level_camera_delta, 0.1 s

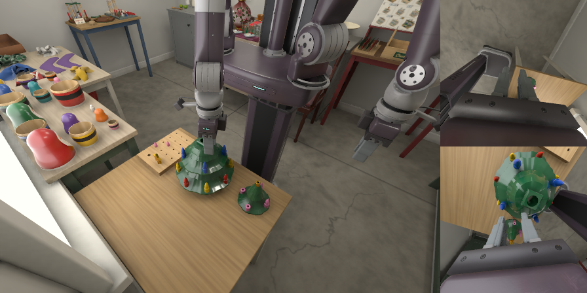R -26 430 438, -1 100 0, 13 0 99, 33. L 382 379 363, -1 100 1, -57 1 -82, 22. Base. Camera 1429, 1 70 71, 100 -1 0

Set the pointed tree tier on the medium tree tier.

R546513483500503499500 L500500500 B500500500
